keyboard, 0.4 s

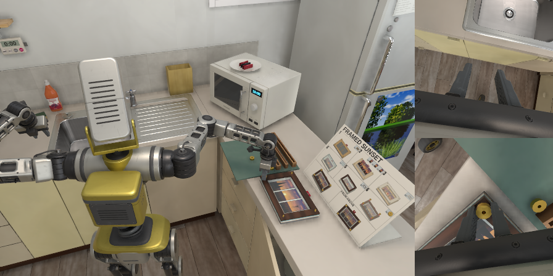R 264 960 961, 1 100 0, 31 0 95, 24. L -744 722 990, -14 87 47, 96 0 28, 40. Base. Camera 1007, -1 60 80, 100 1 0

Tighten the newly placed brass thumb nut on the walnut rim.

R> d1 e5 x6
